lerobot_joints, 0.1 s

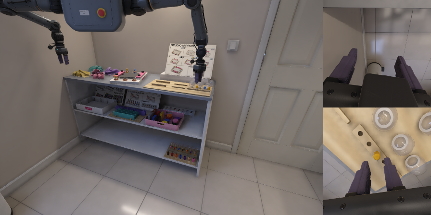R joints 70 115 -125 93 -36 6 -152, 55 -681 907, 0 0 -100, 65 -76 0, 29. L joints 87 89 -111 121 -69 -12 87, 301 450 991, 0 0 -100, -53 -85 0, 76. Torso joints 712. Base. Camera -1108 -375 1239, 90 -2 -44, -2 -100 1
{"right_j1.pos": 69.8, "right_j2.pos": 114.5, "right_j3.pos": -125.4, "right_j4.pos": 93.4, "right_j5.pos": -36.0, "right_j6.pos": 5.5, "right_j7.pos": -151.7, "right_grip.pos": 31, "left_j1.pos": 87.0, "left_j2.pos": 89.3, "left_j3.pos": -111.0, "left_j4.pos": 120.7, "left_j5.pos": -69.1, "left_j6.pos": -12.1, "left_j7.pos": 87.0, "left_grip.pos": 81, "t1.pos": 712.1, "forward.pos": 0.0, "left.pos": 0.0, "turn_left.pos": 0.0}

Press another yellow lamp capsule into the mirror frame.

{"right_j1.pos": 65.6, "right_j2.pos": 108.6, "right_j3.pos": -129.3, "right_j4.pos": 90.8, "right_j5.pos": -27.6, "right_j6.pos": 6.9, "right_j7.pos": -147.2, "right_grip.pos": 31, "left_j1.pos": 87.1, "left_j2.pos": 89.3, "left_j3.pos": -110.9, "left_j4.pos": 120.7, "left_j5.pos": -69.2, "left_j6.pos": -12.0, "left_j7.pos": 87.0, "left_grip.pos": 81, "t1.pos": 711.7, "forward.pos": 0.2, "left.pos": 0.0, "turn_left.pos": 0.0}
